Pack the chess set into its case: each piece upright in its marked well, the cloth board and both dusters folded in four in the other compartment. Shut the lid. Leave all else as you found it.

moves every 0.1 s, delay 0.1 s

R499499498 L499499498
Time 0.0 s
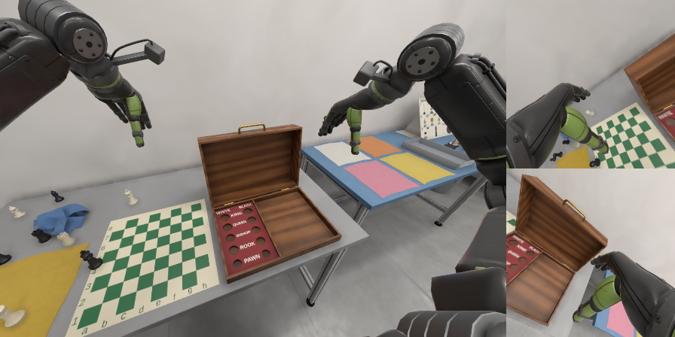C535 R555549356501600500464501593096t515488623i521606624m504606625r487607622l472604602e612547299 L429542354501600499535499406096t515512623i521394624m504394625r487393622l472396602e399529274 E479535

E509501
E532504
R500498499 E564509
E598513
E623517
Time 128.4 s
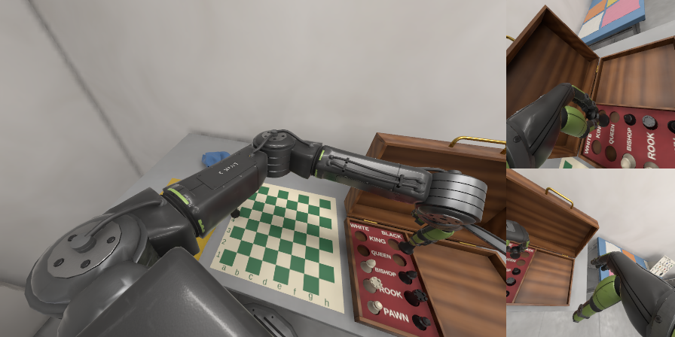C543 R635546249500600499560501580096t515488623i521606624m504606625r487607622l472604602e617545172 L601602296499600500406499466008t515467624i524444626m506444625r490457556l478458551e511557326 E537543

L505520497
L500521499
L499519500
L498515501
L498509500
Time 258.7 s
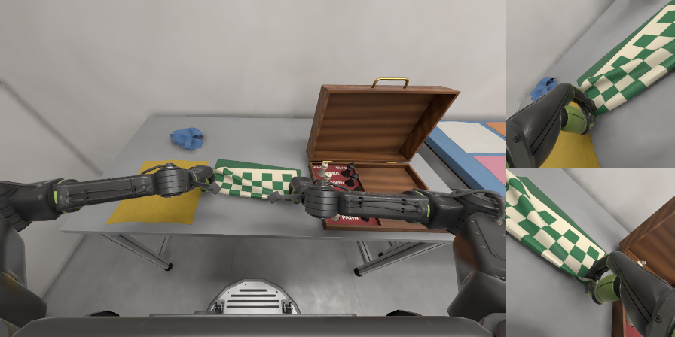C549 R534628329500600507504493600000t516542622i523556624m505555624r490543556l478541551e608576288 L458628341501600506479506402000t515459623i523444624m506444624r490458557l478459552e382566286 E500549

Rt500498501i500500501r499500500 Lt500503501i500499501r500501503l501501503
Rt500497501i500501501m500501501r500499501l501500501 L501500499r500501503l501501503
Rm500501501r500499503l501499502 Lm500499501r500501503l500501503
Rt500498501r500499503l501499503 L500501499t500502501r500501503
Rt500498501r500499503l500499503 L500501499l500500502
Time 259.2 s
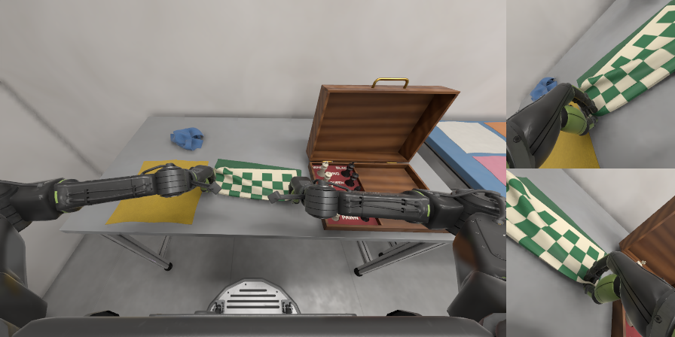C549 R534628329500600507504493600001t516540623i523556625m506556624r490542559l479541553e608576289 L459628342501600506479506402003t515461623i523444625m506444625r490459562l479461556e383566286 E500549

Rr500499503l500499503 Lr500500502
Rt499497501r500499503
R500499499t500502500i500499500m500499500l501500502 Lt500497499i500502499m500502499
R500498499t501509497i500495498m500495498r500501500l501500500 L500499499t501490497i499505499m500505498r500500499l500500499
R500497499t502517493i499492497m499492496r500501498l500501498 Lt502483493i499508497m500508496r500500497l500500498
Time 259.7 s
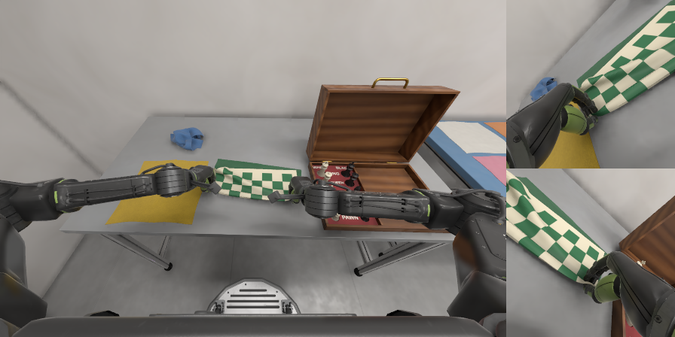C549 R534628329500600507504493600000t516542623i523555624m506555624r490541562l479540557e608576289 L459628341501600506479506402000t516459623i523445625m506445624r490459563l478460557e382566286 E500549

Rt502516493i499492497m499492496r500500497l500500498 Lt502484493i499508497m499508496l501499498
Rr500500497l500501498 Lt502484493r500500497l501499498
Rt502515494m500493497r500501497l501501498 Lr500500497l501499498
Rl501501498 Li498508497l500500498
Ri498492497r500501498l500501498 Lr500499497l500500498
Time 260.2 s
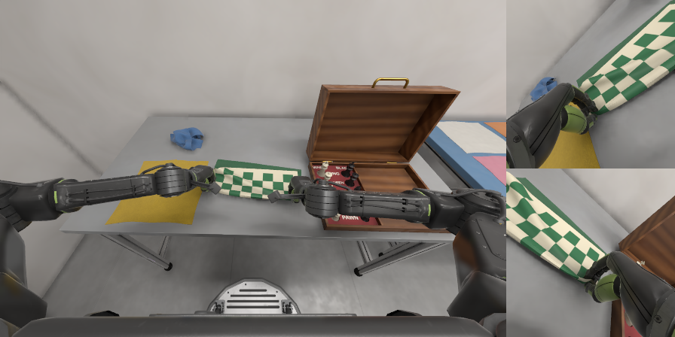C549 R534627329500600507504493600000t516543622i524554624m506554624r490542558l479541553e609576289 L459628341501600506480506402000t516458623i524445625m505447623r490459559l479459553e382566286 E500549

Rr500501498 Ll500500498
Ll500499498
Rl500500499 Lr500499499
hold
Lr499499499
R500498500 L500498499
R501496501 L500496500
R501493502 L500493501500499500500r500499500
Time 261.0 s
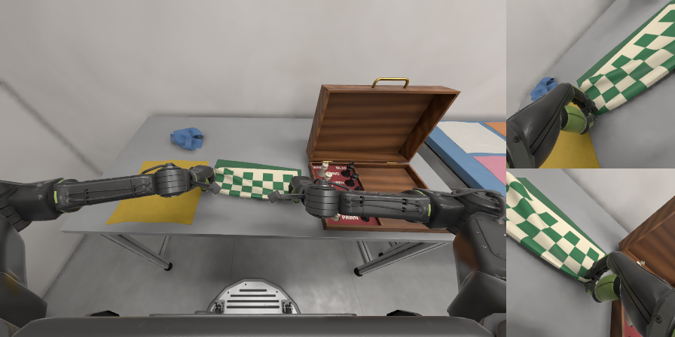C549 R534627329500600507504493600000t515543623i523554624m506554624r490543556l478542551e609576289 L459628341501600506479506402000t516458623i523445625m505447623r490458556l478458551e382566286 E500549

R501491503 L500490502
R500490504e500492504 L500489502500499500500
R500489504 L500489502500499500500
R500489504 L500490502500498500500
R501489503 L500489502
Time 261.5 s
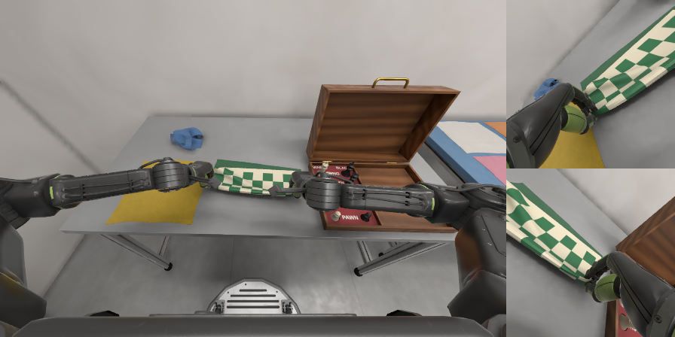C549 R534622332500600507504493600000t515543623i523554624m506554624r490543556l478542551e609572290 L458623343501600506481506402000t516458623i523445625m505447623r490457556l478458551e383564287 E500549

R501489504 L500489502500499500500
R501489504 L499489502500499500500
R501490503 L499490501500499500500e501493502
R501492502 L500492501500499500500
R500494501 L500495501
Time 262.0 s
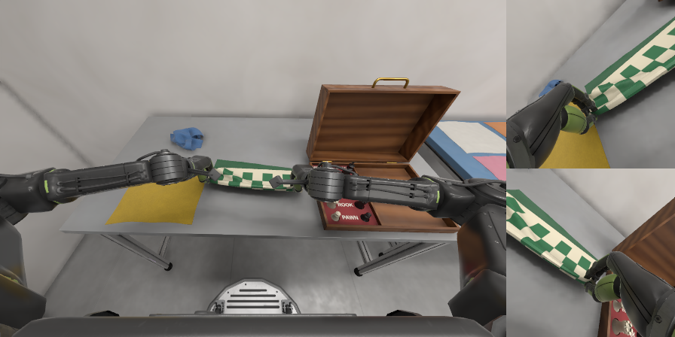C549 R534618334500600507504493600000t515543623i523554624m506554624r490543556l478542551e609570291 L458618344501600506483506402000t516458623i523445625m505447623r490457556l478458551e383561287 E500549

R500497500 L500497500
hold
hold
hold
R501496502 L500496501500499500500
R501492505 L500492503
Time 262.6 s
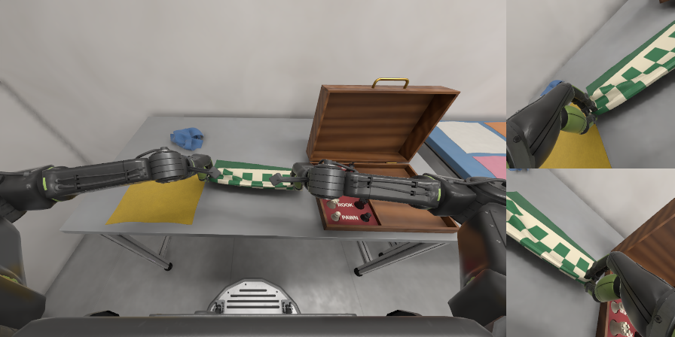C549 R534617334501600507504493600000t515543623i523554624m506554624r490543556l478542551e609569291 L458617344501600506484506401000t516458623i523445625m505447623r490457556l478458551e383561288 E500549

R501487509 L500487506500498500500
R501484512500499500500 L500484508
R501482513 L500483508500498500500
R501483513500499500500 L500482508501497500500
R501482513 L500483508
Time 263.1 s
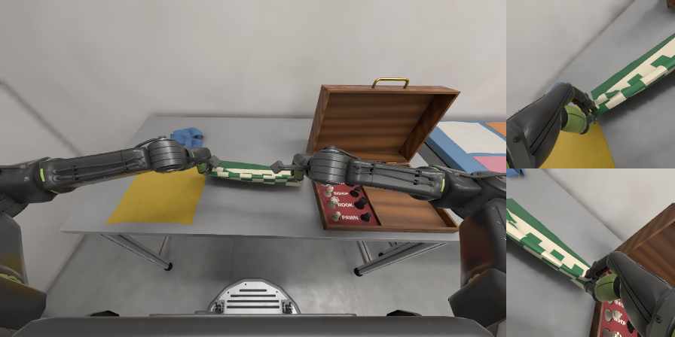C549 R535610340500600506503494600000t515543623i523554624m506554624r490543556l478542551e608566293 L458610348501600506488506401000t516458623i523445625m505447623r490457556l478458551e384558290 E500549

R501482512500499501500 L500483509500498501500
R501482512 L500482509500498501500
R502483513500499500500e498489504 L500482508500498500500
R501482513e499489504 L500482508500498500500
R501482512501499500500e497490504 L500483508500497500500
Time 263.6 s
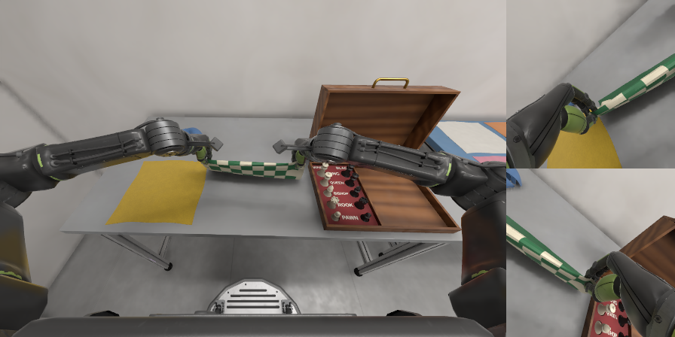C549 R535601348500600506501494600000t516543623i523554624m506554624r490543556l478542551e607560295 L458601353501600506491506401000t516458623i523445625m505447623r490457556l478458551e386554292 E500549

R501483513 L500483509
R501484514 L500484510501498500500e504490505
R501484515 L500484512
R501485515501500500500 L499485512501499500500
R501485515 L499486512501499500500
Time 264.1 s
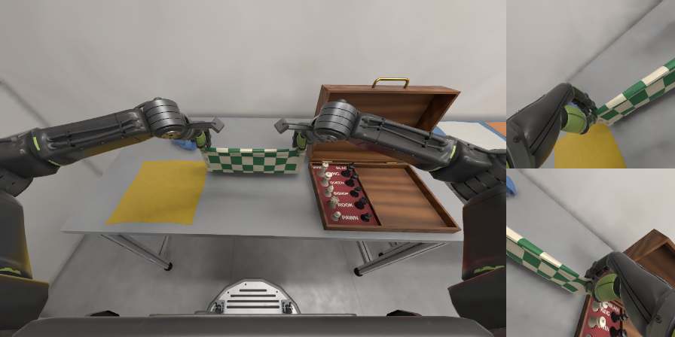C549 R535593356500600507501493600000t516543623i523554624m506554624r490543556l478542551e605557297 L459593359500600507495507400000t516458622i523445625m505447623r490457556l478458551e389550295 E500549

R501485515501500500500 L500485512501498500500
R501485515 L500485513
R501485515502500500500 L500485513501499500500
R501485515 L500485512501499500500
R501485515 L499485512502499500500
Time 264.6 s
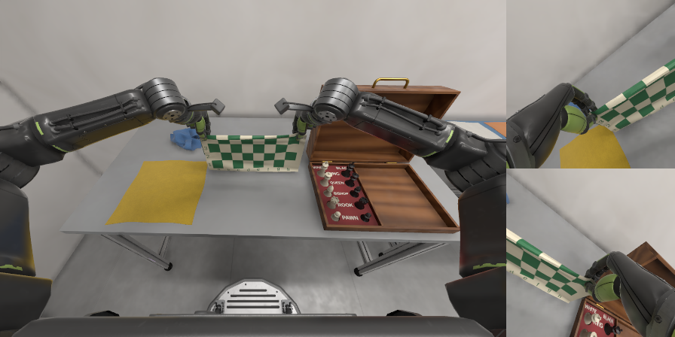C549 R536585364500600509500491600000t516543623i523554624m506554624r490543556l478542551e602554300 L459586366500600508497508400000t516457622i523445625m505447623r490457556l478458551e392547298 E500549

R501485515501500500500 L499485512
R501486514 L500486512501499500500
R501488512501500500500 L500488510
R501491508 L500491506501499501500
R501495504501500500500 L499495502
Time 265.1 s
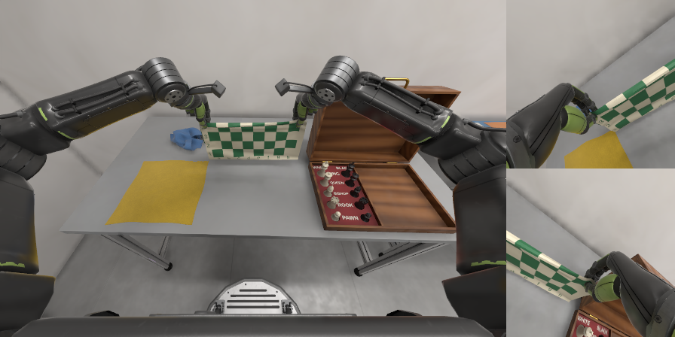C549 R536579372500600509500491600000t516543623i523554624m506554624r490543556l478542551e599551302 L459579373500600509499509400000t516457622i523445625m505447623r490457556l478458551e395545300 E500549

L499498500
hold
hold
hold
hold
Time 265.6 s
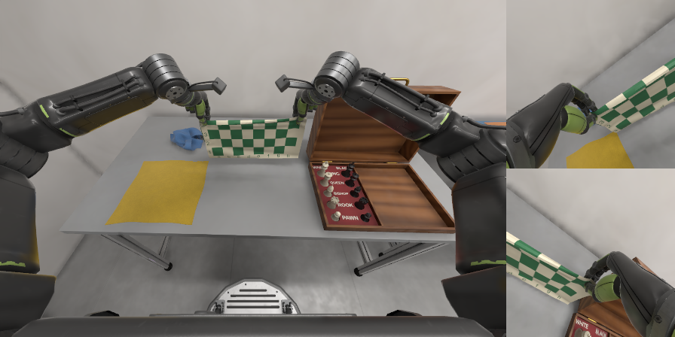C549 R536578373500599510500490599000t516543623i523554624m506554624r490543556l478542551e598551302 L459579373500600510499510401000t516457622i523445625m505447623r490457556l478458551e396545300 E500549

hold
R501503497 L499502497
R501507495501500500500 L499506495
R501511493 L499511493501500500500
R501513491501500500500 L500514491502500500500
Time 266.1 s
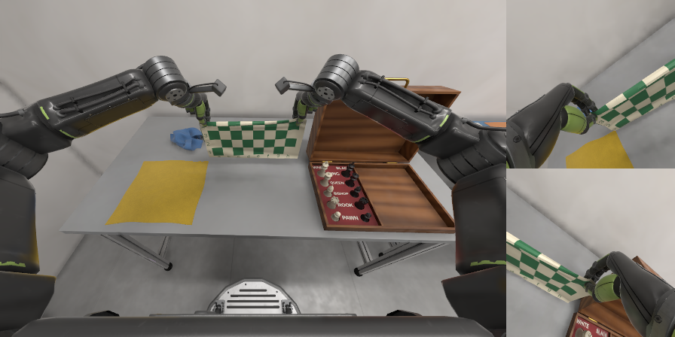C549 R536580372499599511500489599000t516543623i523554624m506554624r490543556l478542551e599553301 L459580372500599510499510401000t516457622i523445625m505447623r490457556l478458551e395546299 E500549

R501513489502500499500e508504494 L500514489
R501512486 L499511487501500500500
R501509484501500500500 L499508484501500499500
R501508482501500500500 L500507482501500500500
R500506482 L500506482502500500500
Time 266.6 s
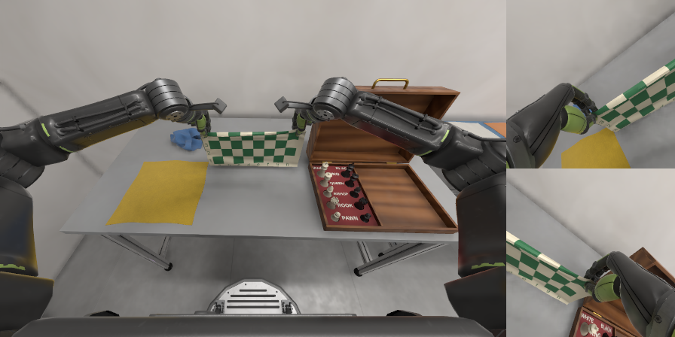C549 R536587366500599513500487599000t516543623i523554624m506554624r490543556l478542551e603555298 L459587366500599513499513401000t516457622i523445625m505447623r490457556l478458551e391550297 E500549

R501507482501500500500 L499507482e493500493
R501507483502500500500 L499508482501500500500e492501493
R500508483 L499507483501500500500
R500508484501501500500 L500507484501500500500
R500510484501500500500 L499510484501500500500
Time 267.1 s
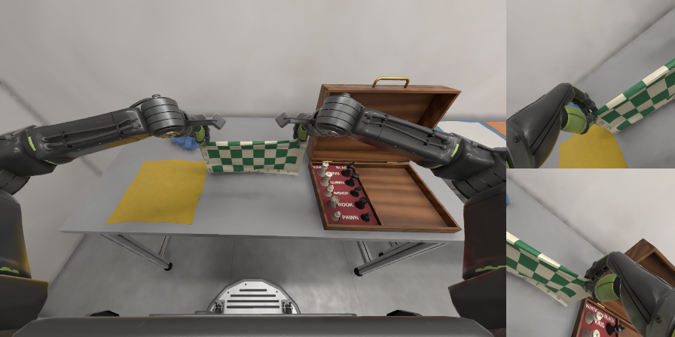C549 R536590357500599516500484599000t516543623i523554624m506554624r490543556l478542551e606558296 L458590358500599516499516401000t516457622i523445625m505447623r490457556l478458551e387550293 E500549

R501509484502500500500 L500510484502500500500
R501509484502500500500 L500509484
R500509484e505502495 L500509484501500500500
R500510485501500500500 L499509485502500500500
R500510486502500500500 L499510486
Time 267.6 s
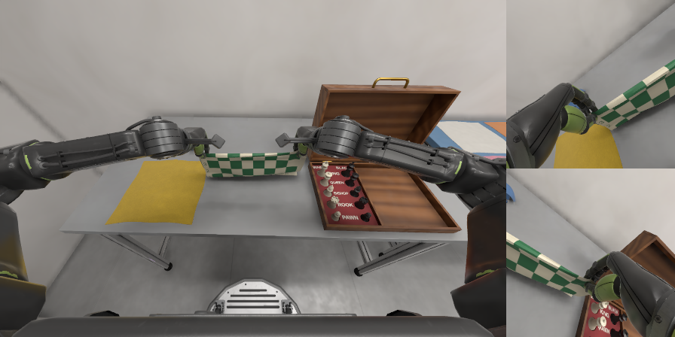C549 R536595350500598519500481598000t516543623i523554624m506554624r490543556l478542551e609560293 L459596350500598519499519402000t516457622i523445625m505447623r490457556l478458551e385554291 E500549

R500511486 L500512486501500500500
R501512486502500500500 L500512487502500500500
R501513487 L500512487
R500513488501500500500 L500512487502500500500
R500513488501500499500 L499513487
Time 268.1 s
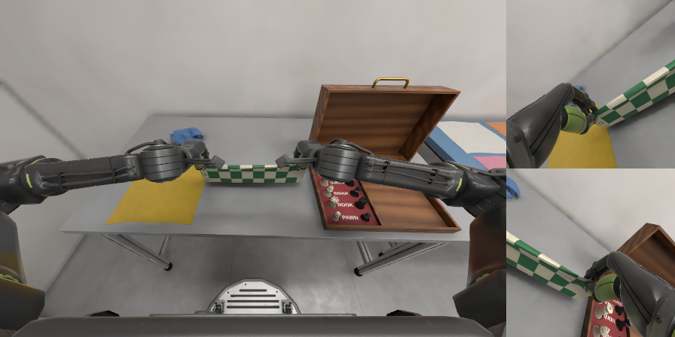C549 R536602343500598522500478598000t516543623i523554624m506554624r490543556l478542551e611565290 L458603344500598522499522402000t516457622i523445625m505447623r490457556l478458551e383558288 E500549

R500512487502500499500 L499513488501500500500
R500512487502500500500 L500512488502500500500e498505497
R500513488 L500513488
R501513489501500500500 L500513488501500500500
R501514488502500500500 L500514488501500500500
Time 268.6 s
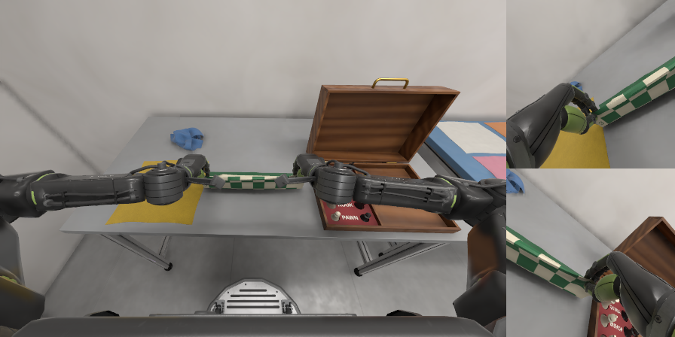C549 R535610337500597525500475597000t516543623i523554624m506554624r490543556l478542551e612570288 L458610337500597524499524403000t516457622i523445625m505447623r490457556l478458551e382562287 E500549

R500514489 L500513489502500500500
R500514489501500500500 L500513489
R500514489501500500500e501506497 L499514489501500500500
R501514489502500500500 L499514489501500500500
R501514489 L500514489502500500500
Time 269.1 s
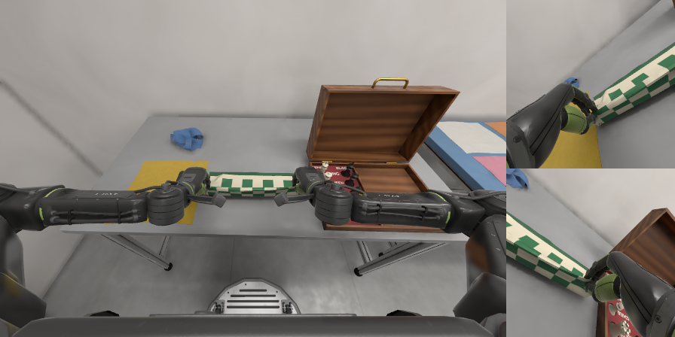C549 R535617332500596527500473596000t516543623i523554624m506554624r490543556l478542551e612574285 L458618332500596527499527404000t516457622i523445625m505447623r490457556l478458551e382568285 E500549

R501514489501500499500 L500513489
R500513489 L500513489501500500500
R500511491501500500500 L500510491501500500500e501505499
R500507493 L500507493
R501503496501500500500 L500503496
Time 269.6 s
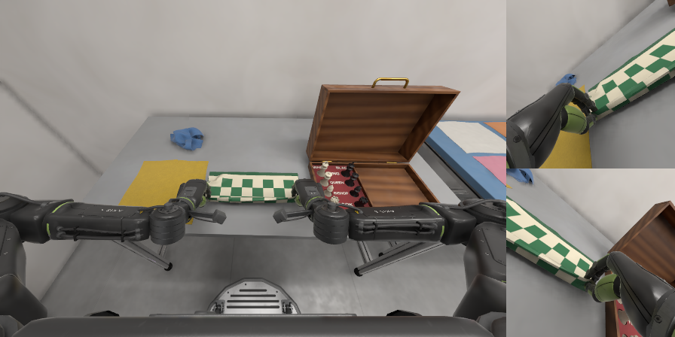C549 R535624327500596529500471596000t516543623i523554624m506554624r490543556l478542551e612578283 L458624327500596529499529404000t516457622i523445625m505447623r490457556l478458551e382571284 E500549

hold
hold
hold
R500500498 L499500499
R500501497 L499501497
R500502495 L499502495
